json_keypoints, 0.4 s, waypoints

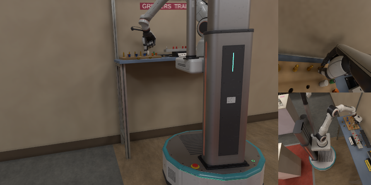R 648 322 905, 4 -1 -100, 94 -35 4, 0, tips 30 52 178, 28 78 176, 8 57 91, -14 53 83, -30 53 78. Base. Camera -1203 552 934, 97 -7 -21, -9 -100 -5
{"arm": {"points": [643.6, 323.5, 1024.5, 638.7, 325.4, 904.2, 657.5, 318.4, 905.0], "thumb": [30.2, 51.6, 177.9], "index": [28.5, 77.8, 175.9], "middle": [7.6, 56.7, 90.8], "ring": [-13.6, 53.4, 83.4], "little": [-30.0, 53.2, 77.8]}, "base": [0.0, 0.0, 0.000]}

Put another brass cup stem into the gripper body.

{"arm": {"points": [640.1, 301.5, 1060.4, 635.4, 303.4, 940.1, 654.0, 296.1, 940.9], "thumb": [29.9, 56.7, 176.4], "index": [29.5, 63.8, 170.6], "middle": [7.6, 56.7, 90.7], "ring": [-14.4, 52.6, 84.3], "little": [-29.1, 52.8, 78.1]}}
